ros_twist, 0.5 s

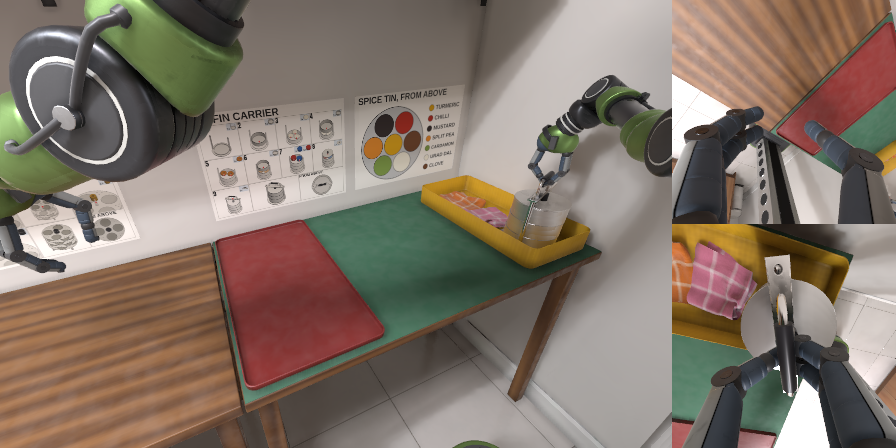R 434 -445 213, 0 0 -100, -94 -35 0, 0, tips 0 -2 141, 12 0 144, -12 0 144. L 464 632 303, 9 -24 -97, 63 -74 24, 45, tips 0 32 146, 12 -30 147, -12 -30 147. Base. Camera -85 400 570, 80 -33 -50, -40 -92 -4

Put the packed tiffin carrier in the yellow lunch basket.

right_twist: {linear: {x: 0.002, y: 0.001, z: -0.010}, angular: {x: 0.00, y: 0.00, z: 0.00}}
right_gripper: {position: 0.000}
right_thumb: {thumb_x: 0.000, thumb_y: 0.000, thumb_z: 0.000}
right_index: {index_x: 0.000, index_y: 0.000, index_z: 0.000}
right_middle: {middle_x: 0.000, middle_y: 0.000, middle_z: 0.000}
left_twist: {linear: {x: 0.000, y: 0.000, z: 0.000}, angular: {x: 0.00, y: 0.00, z: 0.00}}
left_gripper: {position: 0.045}
left_thumb: {thumb_x: 0.000, thumb_y: 0.000, thumb_z: 0.000}
left_index: {index_x: 0.000, index_y: 0.000, index_z: 0.000}
left_middle: {middle_x: 0.000, middle_y: 0.000, middle_z: 0.000}
cmd_vel: {linear: {x: 0.000, y: 0.000}, angular: {z: 0.000}}
